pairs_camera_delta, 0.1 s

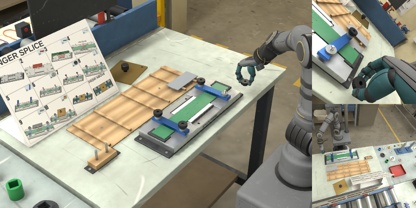R 327 -84 1633, 4 81 58, -69 -39 61, 22, tips 12 21 105, 20 56 106, 5 56 105. Base. Camera 953, -2 -81 -58

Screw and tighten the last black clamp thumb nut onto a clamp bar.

position x=-22 y=+2 z=-26 rotation rx=-1.2 ry=-24.9 rz=-16.7 grip=-15 thumb thumb_x=+1 thumb_y=+11 thumb_z=-2 index index_x=-1 index_y=-6 index_z=-1 middle middle_x=+0 middle_y=-6 middle_z=-2 | base forward=+0 left=+0 turn_left=+0.0
